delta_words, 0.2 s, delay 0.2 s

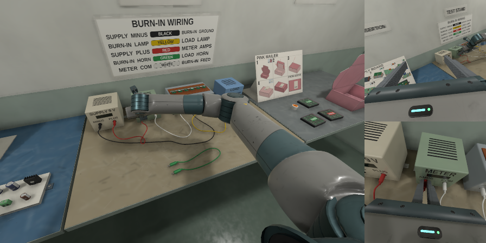R -213 485 617, -24 72 65, 94 0 35, 12. L -625 216 83, 4 7 100, 99 11 -5, 128. Base. Head -22 40. Camera 542, 0 65 76, 100 0 0

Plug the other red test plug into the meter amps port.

R right 1 up 1 near 1 tipaway 0 open 17 L near 1 tipaway 0 B500500500
